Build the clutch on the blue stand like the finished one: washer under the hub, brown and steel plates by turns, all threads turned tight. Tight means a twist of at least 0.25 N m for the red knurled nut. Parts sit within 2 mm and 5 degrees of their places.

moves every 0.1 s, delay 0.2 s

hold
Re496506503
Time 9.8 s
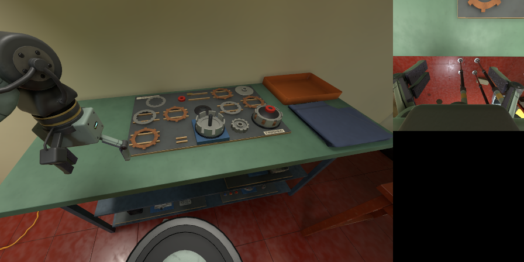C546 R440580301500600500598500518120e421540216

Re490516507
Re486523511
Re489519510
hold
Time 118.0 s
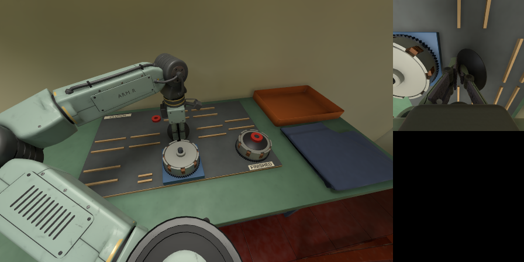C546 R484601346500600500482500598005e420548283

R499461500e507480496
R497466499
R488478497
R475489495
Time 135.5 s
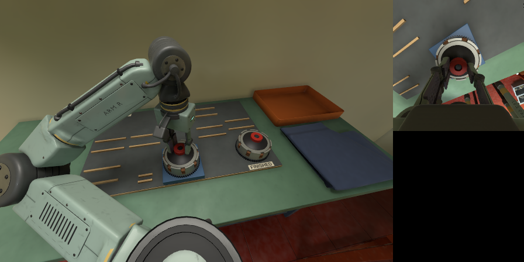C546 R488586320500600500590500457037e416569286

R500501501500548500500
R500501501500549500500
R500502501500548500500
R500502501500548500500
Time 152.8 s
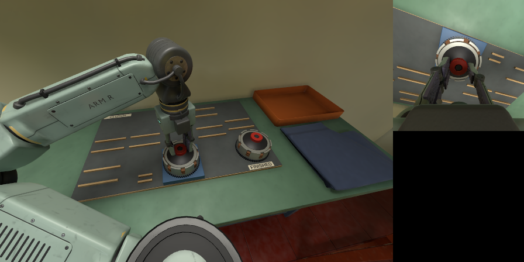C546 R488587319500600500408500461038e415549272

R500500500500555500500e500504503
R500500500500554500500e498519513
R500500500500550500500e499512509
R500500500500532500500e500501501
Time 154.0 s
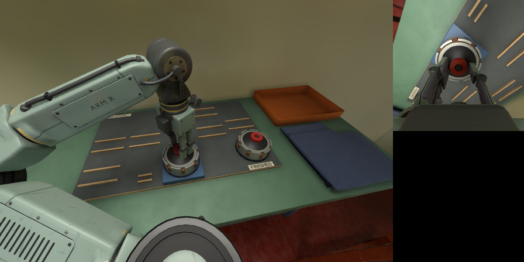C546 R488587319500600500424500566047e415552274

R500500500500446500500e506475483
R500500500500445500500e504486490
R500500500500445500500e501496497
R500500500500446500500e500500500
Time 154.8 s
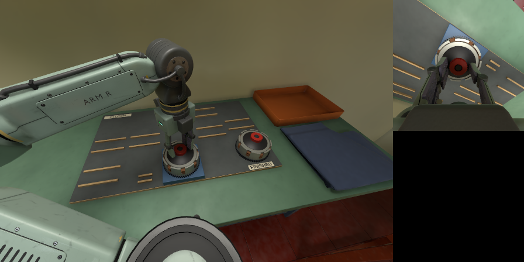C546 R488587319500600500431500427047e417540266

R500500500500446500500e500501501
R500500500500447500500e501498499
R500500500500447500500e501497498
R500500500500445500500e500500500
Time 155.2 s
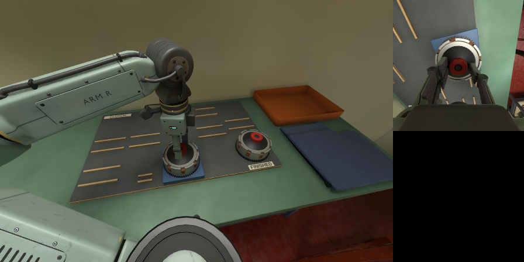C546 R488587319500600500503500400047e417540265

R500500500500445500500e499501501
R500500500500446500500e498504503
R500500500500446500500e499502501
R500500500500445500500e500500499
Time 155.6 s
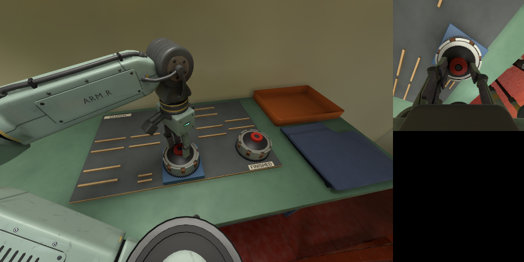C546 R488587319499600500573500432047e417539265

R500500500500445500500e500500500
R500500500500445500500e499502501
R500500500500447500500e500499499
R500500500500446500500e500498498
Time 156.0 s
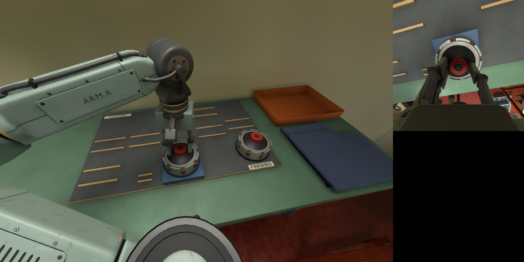C546 R488587319500600500600500505047e417540266

R500500500501445500500e500500499
R500500500501445500500e499501500
R500500500500446500500e500499499
R500500500500445500500e501497498
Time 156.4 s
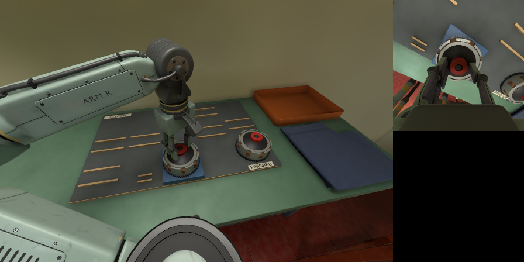C546 R488587319500600500567500574047e417539265

R500500500500449500500
R500500500500469500500
R500500500500487500500
hold
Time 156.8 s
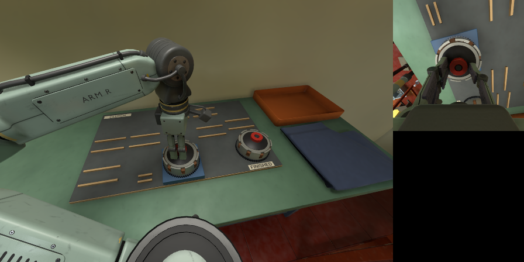C546 R488587319499600500500500600047e418537264

R500500500500500500480
hold
hold
hold
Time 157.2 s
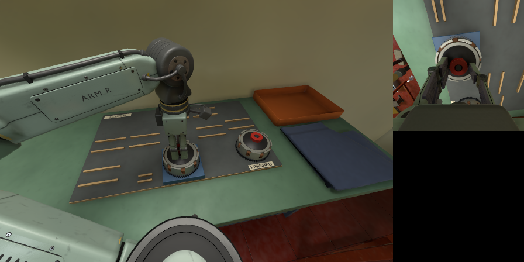C546 R488587319499600500495500600044e419535263

hold
hold
hold
hold
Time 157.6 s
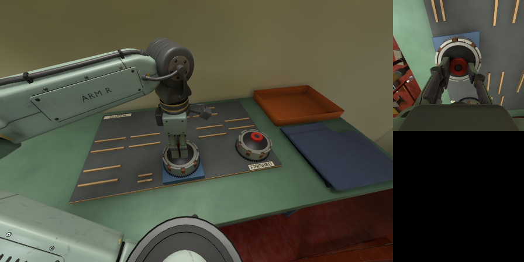C546 R488587320499600500495500600038e419535263

hold
hold
R500500499500522500500
R500500499500544500500
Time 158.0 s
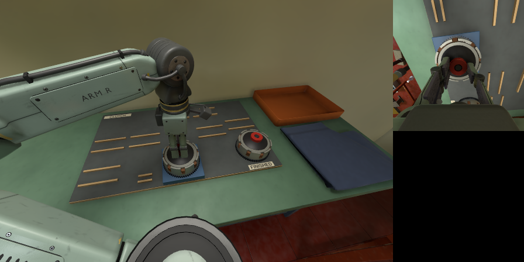C546 R488587320499600500495500600037e419535263

R500500499500554500500
R500500499499554500500e493529520
R500500500499555500500e497516512
R500500499499555500500e499503502
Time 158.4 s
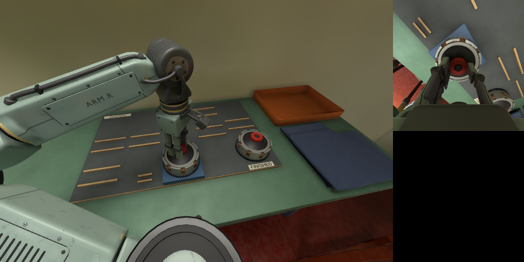C546 R488587320499600500552500586037e416545269

R500500500500554500500e501498499
R500500500500555500500e500500500
R500500500500554500500e500501501
R500500500500555500500e501499500
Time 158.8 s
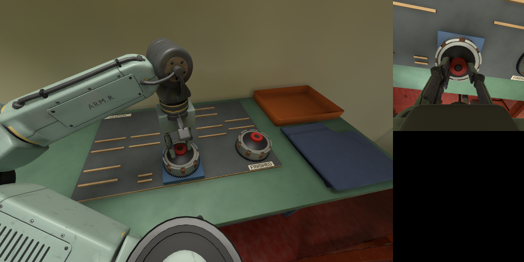C546 R488587320500600500597500524037e415549271

R499500500500555500500e501498499
R499500500500555500500e500501500
R500500500500554501500e500500501
R500500500500554501500e501498500
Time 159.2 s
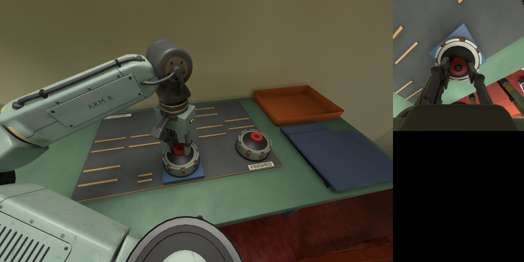C546 R488587320500600500585500447037e415549271

R500500500500554500500e501497499
R500500500500554500500e500500500
R500500500500554500500e500501501
R500499500500554500500e500500500
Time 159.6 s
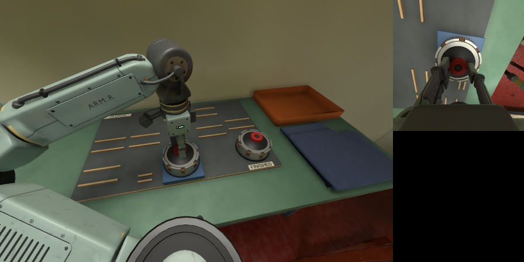C546 R488587319500600500523500403037e415548271

R500499500500554500500e500498499
R500499500500555500500e500499500
R500499500500555500500e500500501
R500499500500555500500e500499499
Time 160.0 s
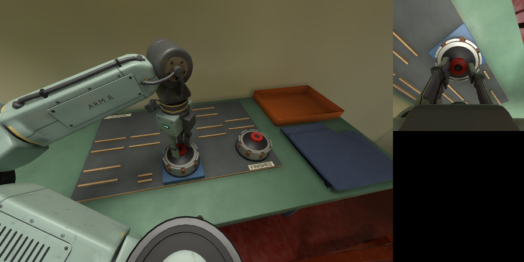C546 R488587319500600500448500415037e415549271

R500499500500555500500e501497499
R500499500500555500500e500500500
R500499500500553500500e500502502
R500499500500554500500e500502502
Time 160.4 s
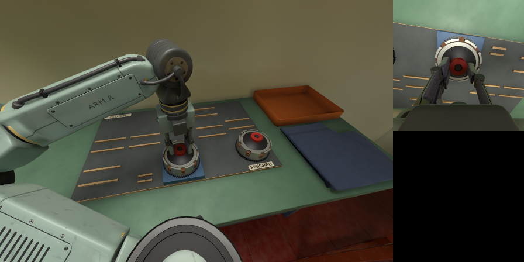C546 R488587319500600500402500478037e415548271

R501499500500555500500e499508506
R501499500500551500500e499517513
R500499500500533500500
hold
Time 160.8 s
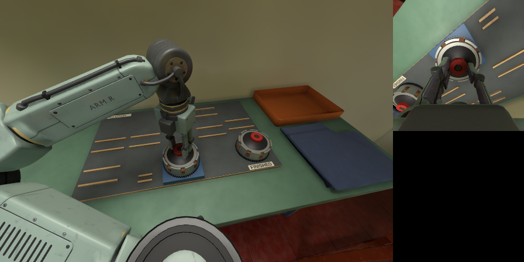C546 R488587320500600500415500553037e415550272

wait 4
R500498500
hold
hold
R500498500500500500510
R500499500500496500500
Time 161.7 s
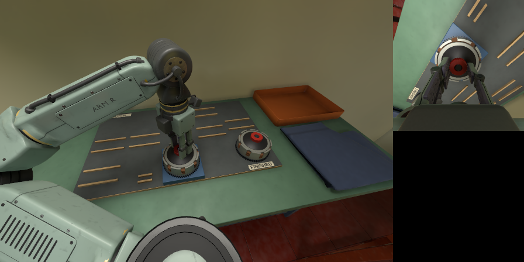C546 R488587320500600500427500568037e415554275

R500500500500478500500e501485490
R500501500500459500500e503473481
R500500499500448500500
R500500499500446500500e507468477
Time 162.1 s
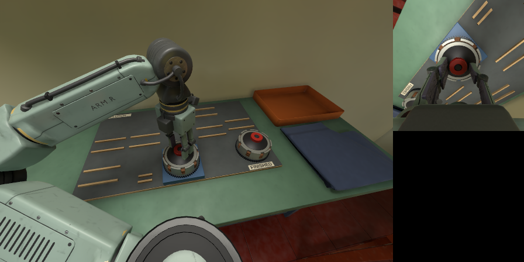C546 R488587320500600500414500552048e415552274

R500500500500446500500e505479485
R500500500500447500500e501493495
R500500501500446500500e500498499
R500500500501446500500e500498498
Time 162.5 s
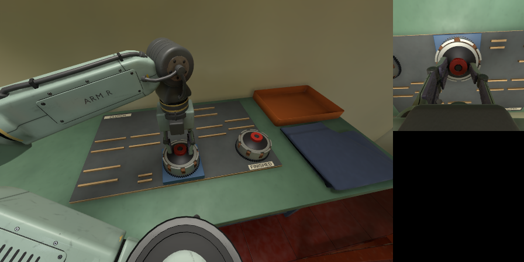C546 R488587319499600500403499476048e417540266

R500500500501446500500e499501499
R500500500500446500500e499502500
R500500500500447500500e500500499
R500500500500446500500e501497498
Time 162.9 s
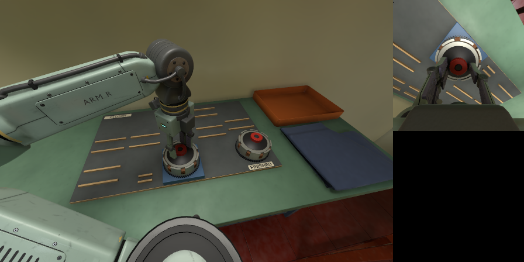C546 R488587320500600500448500415048e417540265

R500499500500446500500e500499500
R500500500500446500500e499502501
R500500500500446500500e498506503
R500500500500446500500e499503502
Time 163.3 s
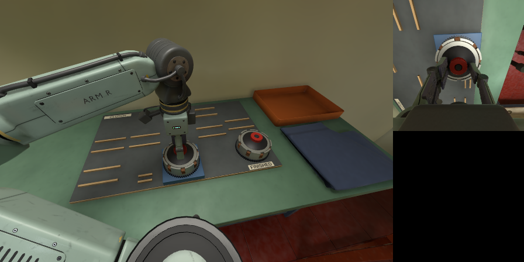C546 R488587320500600500524500403048e417539265

R500500500500446500500e500500501
R500500500500447500500e500500500
R500500500500446500500e499501500
R500500500500446500500e500499499
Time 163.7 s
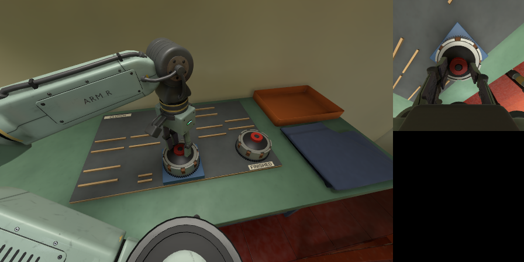C546 R488587319500600500585500448048e417540266

R500500500500446500500e500498498
R500500500500447500500e500500500
R500500500500446500500e499502501
R500500500500446500500e500499499
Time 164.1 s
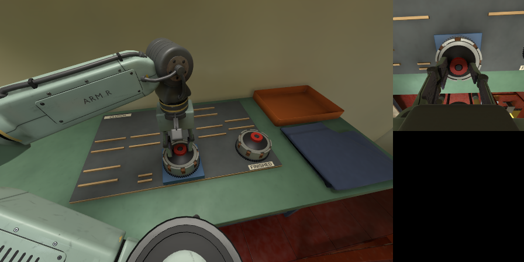C546 R488587319500600500597500523048e417540265

R500500500500446500500e501497498
R500500500500446500500e500500500
R500500500501446500500e500502501
R500500500501449500500e502497498
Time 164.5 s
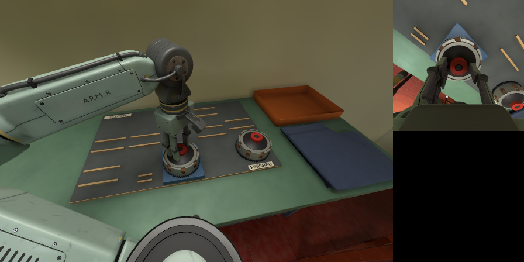C546 R488587320500600500552500585048e417539265

R500500500500468500500
R500500500500487500500
hold
R500500500500500500479
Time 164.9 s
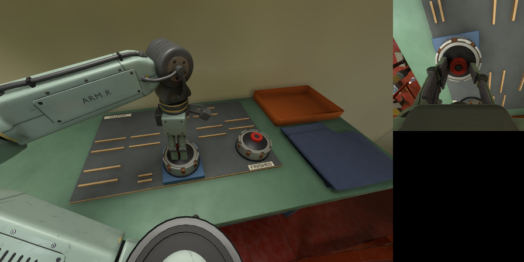C546 R488587320500600500497500600048e418538264

hold
hold
hold
hold
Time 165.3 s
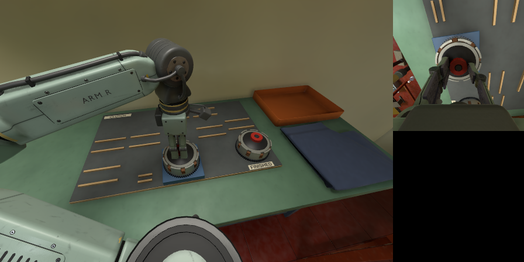C546 R488587320500600500496500600039e418538264

hold
hold
hold
hold
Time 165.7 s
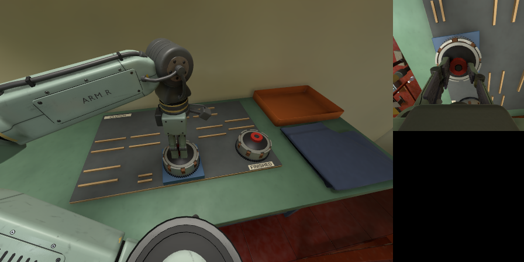C546 R488587320500600500496500600038e418538264

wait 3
R500501500
hold
hold
R500501500500522500500
R500501500500544500500
R500501500500554500500
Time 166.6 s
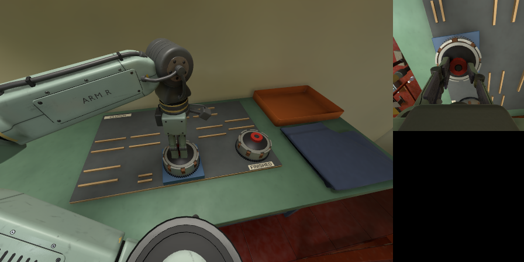C546 R488587320500600500496500600038e418538264

R500501500500554500500e496520513
R500501500500554500500e500504503
R500501500500555500500e501500501
R500501500500554500500e500502501
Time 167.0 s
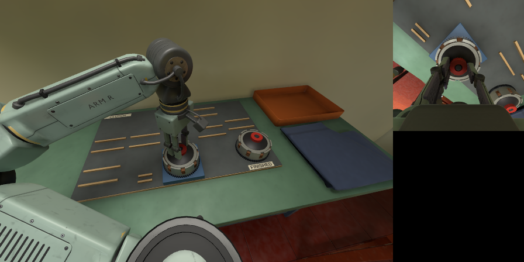C546 R488587320500600500561500579038e415549271

R500501500500554500500e501499500
R500501500500555500500e501498499
R500501500500555500500e500500500
R500501500500554500500e500501501
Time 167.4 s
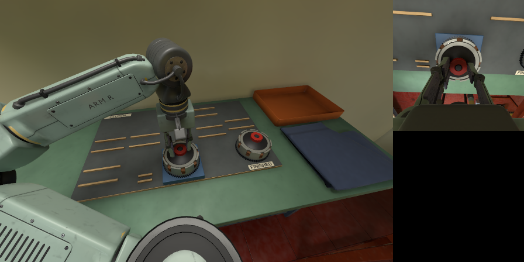C546 R488587320500600500599500513038e415549271

R500501500500554500500e500500500
R500501500500555500500e500498498
R500501500500554500500e500500500
R500501500500554500500e500502501
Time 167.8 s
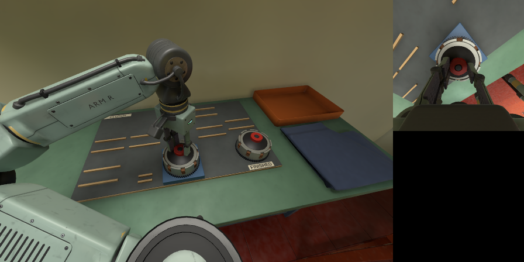C546 R488587320500600500579500438038e415549271

R500501500500553500500e500499499
R500501500500540500500e500500500
R500500500500528500500
R500500500500520500500e500501501
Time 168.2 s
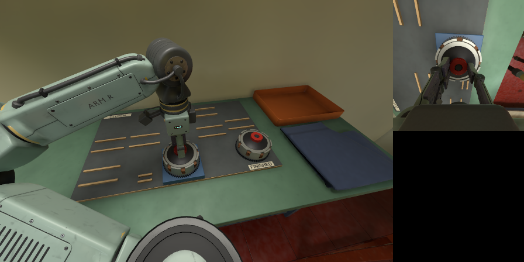C546 R488587320500600500514500401038e415548271

R500500500500518500500e501494496
R500500500500519500500
R500500500500519500500e499505503
R500500500500519500500e500500500
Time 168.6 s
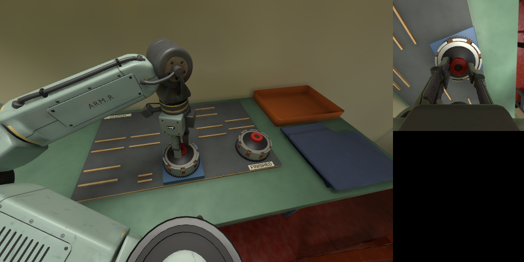C546 R488587320500600500480500402038e415548271

R500500500500519500500e501494496
R500500500500519500500
R500500500500519500500e499506504
R500500500500518500500e500501501
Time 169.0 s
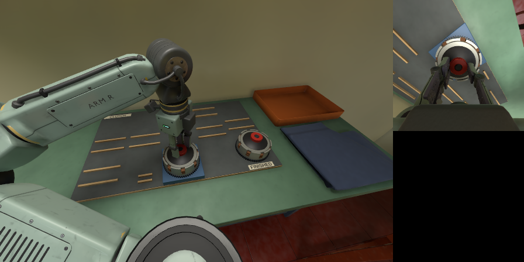C546 R488587320500600500455500411038e415548271

R500500500500519500500e501495497
R500500500500519500500
R500500500500519500500e499506504
R500500500500519500500
